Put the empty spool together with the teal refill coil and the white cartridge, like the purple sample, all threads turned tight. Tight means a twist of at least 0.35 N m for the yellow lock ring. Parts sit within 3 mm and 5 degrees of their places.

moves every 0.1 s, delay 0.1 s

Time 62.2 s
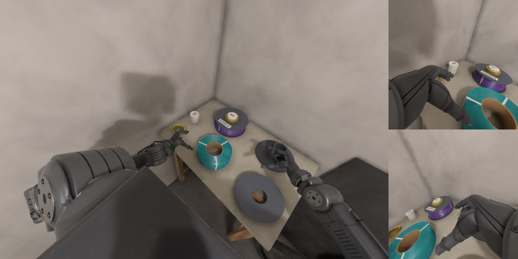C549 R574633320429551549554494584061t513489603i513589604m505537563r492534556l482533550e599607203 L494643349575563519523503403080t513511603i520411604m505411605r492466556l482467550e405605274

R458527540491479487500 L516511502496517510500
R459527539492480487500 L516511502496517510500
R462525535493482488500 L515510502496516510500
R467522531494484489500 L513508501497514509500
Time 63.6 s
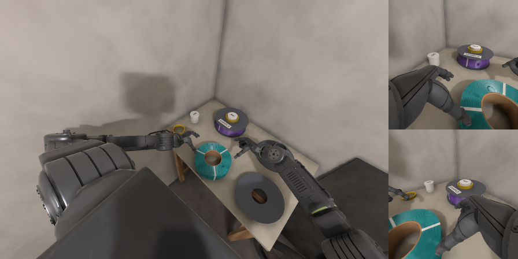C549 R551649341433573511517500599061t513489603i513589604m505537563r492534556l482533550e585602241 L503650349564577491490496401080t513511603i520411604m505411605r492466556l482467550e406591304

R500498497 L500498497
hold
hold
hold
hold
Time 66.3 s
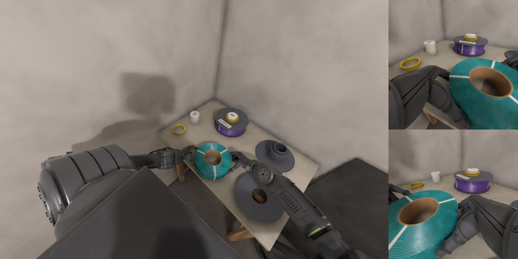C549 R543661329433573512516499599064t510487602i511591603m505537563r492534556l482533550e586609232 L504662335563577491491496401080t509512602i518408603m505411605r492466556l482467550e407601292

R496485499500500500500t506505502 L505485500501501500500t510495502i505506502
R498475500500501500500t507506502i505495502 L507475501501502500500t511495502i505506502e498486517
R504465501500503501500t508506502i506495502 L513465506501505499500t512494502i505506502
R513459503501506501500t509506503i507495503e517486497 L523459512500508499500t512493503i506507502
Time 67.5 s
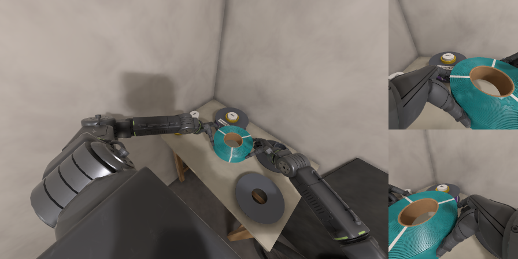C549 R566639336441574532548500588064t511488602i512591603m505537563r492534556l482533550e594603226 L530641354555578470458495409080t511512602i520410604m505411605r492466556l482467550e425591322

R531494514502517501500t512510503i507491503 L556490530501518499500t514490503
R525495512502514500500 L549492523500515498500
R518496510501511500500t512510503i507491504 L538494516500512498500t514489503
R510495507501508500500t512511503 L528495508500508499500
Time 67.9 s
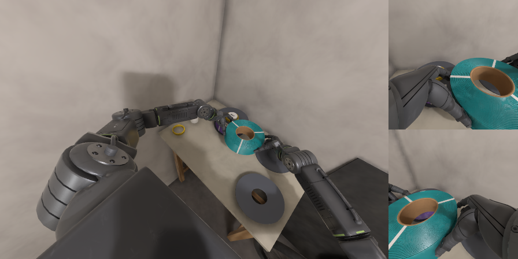C549 R578638340448574544565500576063t512488603i513591603m505537563r492534556l482533550e592604227 L547639366548578460441495420080t512513602i520410604m505411605r492466556l482467550e445593329

R504495505i506490504 L518496502500505499500t514488503
Ri506489504 L512496498
Rt512511503 Lt514487503
R495496502502500500500t512512503
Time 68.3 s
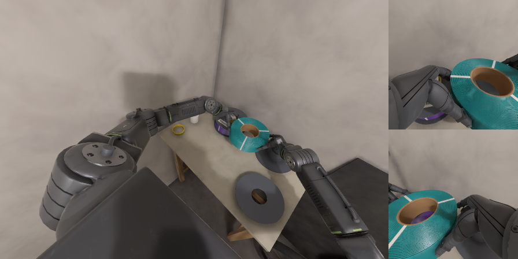C549 R582638342452574547570500572063t512488603i513591603m505537563r492534556l482533550e591604228 L552639370546577456435496424080t513513602i520410604m505411605r492466556l482467550e454594331

Lt514486503
Ri506489504
Ri505489504 Lt514485503
Rt512513504i505488504 L504497493 B501500499
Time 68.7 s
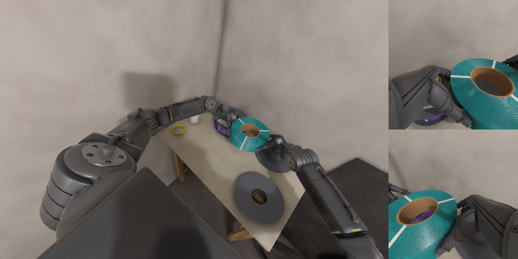C549 R583638342452574548570500571063t513488603i513590603m505537563r492534556l482533550e591605228 L553638370546577456435496424080t512512603i520410604m505411605r492466556l482467550e455594331

B502499496
Lt514485503 B502499493
Lt514484504 B503499491
Rt512514504i505488504 B505498489
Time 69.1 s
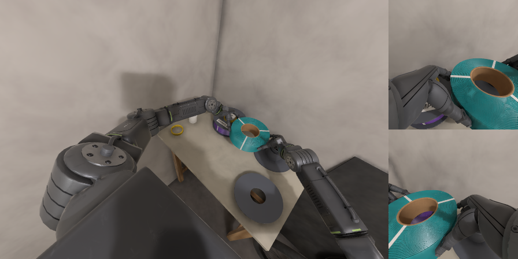C549 R583638342452574548570500571063t513488603i513590604m505537563r492534556l482533550e591605228 L553639370546577456435496424080t512512603i520410604m505411605r492466556l482467550e455594331

B506498487
Lt515484504 B506498486
Rt512514504 Lt515483504 B506497484
Rt512515504 B506497483
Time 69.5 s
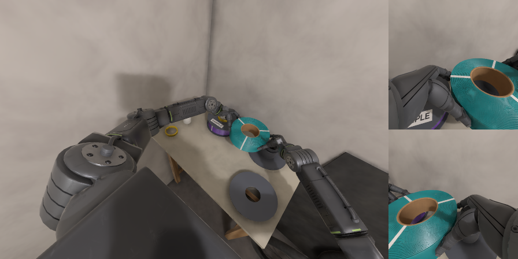C549 R583638342452574548570500571063t512488603i513590604m505537563r492534556l482533550e590605228 L553639370546578456435496424080t512512603i520410604m505411605r492466556l482467550e454594330

Ri505487504 B506497483
Lt515483503 B507497484
Rt513515503 B507497485
Lt515483503 B506498485
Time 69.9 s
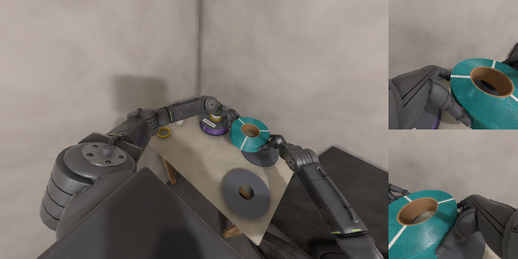C549 R583638342452574548570500571062t512489603i513590604m505537563r492534556l482533550e591605228 L553638370546578456435496424080t512511603i520410604m505411605r492466556l482467550e454594331

Rt513515503 B505498486
Ri505486504 B504498488
B503499491
Rt513515503 Lt516483503 B503499494
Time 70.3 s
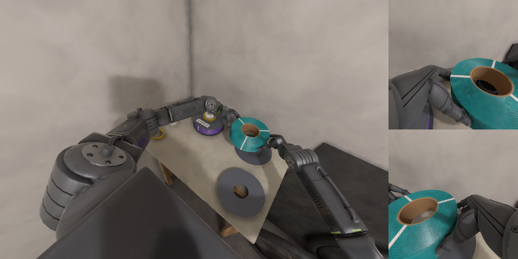C549 R582638342452574548570500571062t512489603i513590603m505537563r492534556l482533550e591605228 L553638370546578456435496424080t512511603i520409604m505411605r492466556l482467550e454594330

Ri505485504 B502499496
Li503516504
Rt513516503i504484504 B501500497
Ri504484505 B503499493
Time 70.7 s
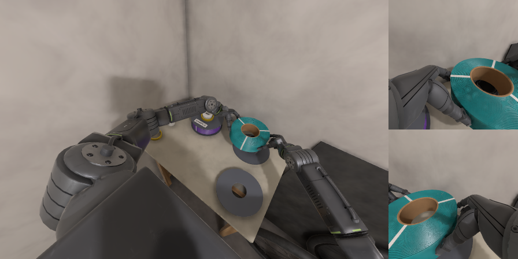C549 R582638342452574548570500571062t512489603i513590603m505537563r492534556l482533550e591605228 L553639370545578456435496424080t512511603i520409604m505411605r492466556l482467550e454594331

B504498489
B505498486
Ri505483505 B506498486
B505498488
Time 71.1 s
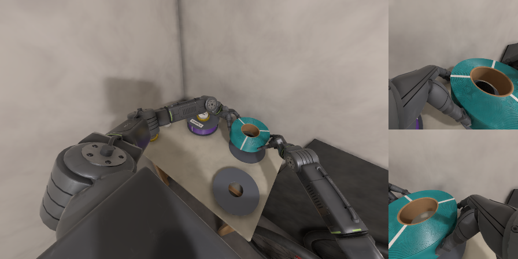C549 R583638342452574548570500571062t512489603i512590603m505537563r492534556l482533550e591605228 L553638370545577456435496424080t512511603i520409604m505411605r492466556l482467550e454594330

B504498491
hold
Lt516484503
Rt514517504 Lt516485503
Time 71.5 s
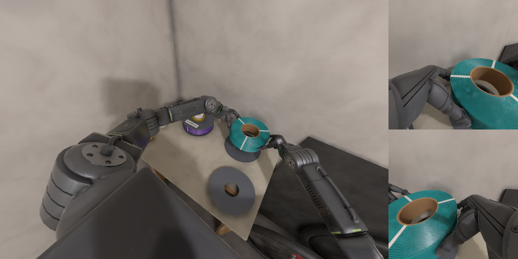C549 R582638342452574548570500571062t512489603i512589604m505537563r492534556l482533550e590605228 L553639370545578456435495425080t512511603i520410604m505411605r492466556l482467550e454594331

Rt514516504 Lt516486503
Rt513515504
Rt513516504 Lt516486503i503515503
hold
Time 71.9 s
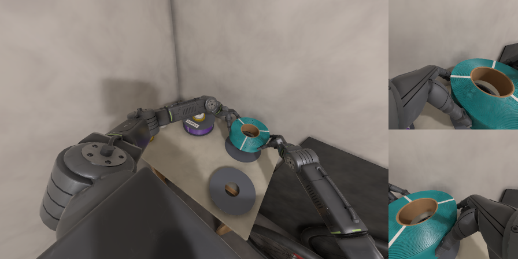C549 R583638342452574548570500571063t513488602i512588604m505537563r492534556l482533550e591605228 L553638370545577456435496424080t513512603i520411604m505411605r492466556l482467550e455594331

Ri506485504 Li503514503
Rt513517504
hold
Rt513518504
Lt515486503
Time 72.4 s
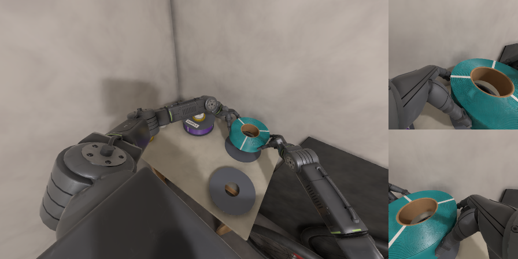C549 R583638342452574548570500571063t513488603i513589604m505537563r492534556l482533550e591605228 L553638370545577456435496424080t513513603i520411604m505411605r492466556l482467550e455594331

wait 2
R495499503 L505500495500500499500
R496503505t513518504 L506504496
R496509505502500499500i505485504 L507511496
R496515504 L506517496500500499500t515486503
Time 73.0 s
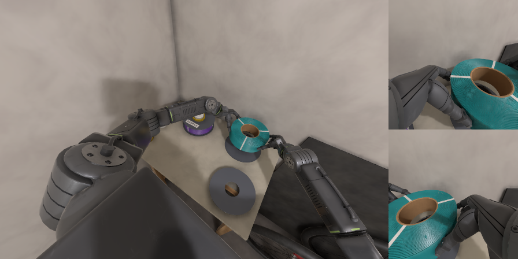C549 R583639342452574547570500571062t513488603i513589604m505537563r492534556l482533550e591605228 L553639371546577456435496424080t513513602i520411604m505411605r492466556l482467550e455594331

R495516503 L505518495
R494514502 L504515494
R494512501 L504514493500500499500t514487503
R494512501t513518504 L504514493
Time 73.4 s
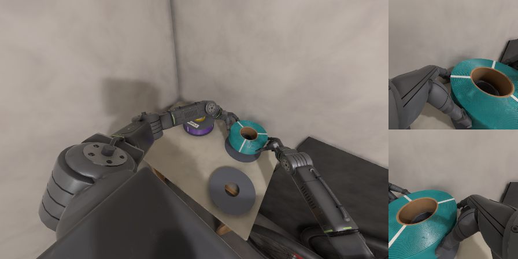C549 R583645343453574548570499571062t513488603i513589604m505537563r492534556l482533550e588606229 L554645371546577457435497424080t513513602i520411604m505411605r492466556l482467550e458597329

R495515502 L505517493
R495518502 L505519494t513487503
R494519502 L504521494
R494519502 L504521493
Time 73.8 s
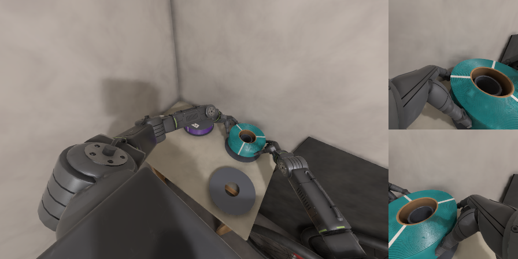C549 R583652343453574548570498571062t513489603i513589604m505537563r492534556l482533550e587607230 L554652371546577457435497424080t512513602i520411604m505411605r492466556l482467550e460599328

R494516502 L504518493t513488503
R494512502 L504514493
R494508502 L504510494t512488503
R495505502 L504507493
